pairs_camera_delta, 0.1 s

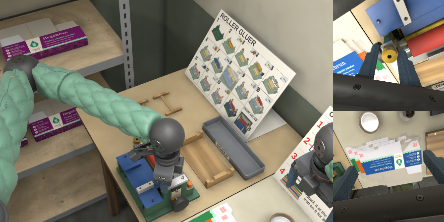R 325 207 911, -1 69 72, 49 64 -60, 110. L -2 204 1132, -1 69 73, 20 -71 68, 32. Base. Camera 1103, 1 -69 -73

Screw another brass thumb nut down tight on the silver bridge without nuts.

R: position x=+0 y=+0 z=+0 | L: position x=+1 y=+0 z=+0 rotation rx=-0.1 ry=+0.7 rz=+0.7 grip=+6 | base forward=+0 left=+0 turn_left=+0.0
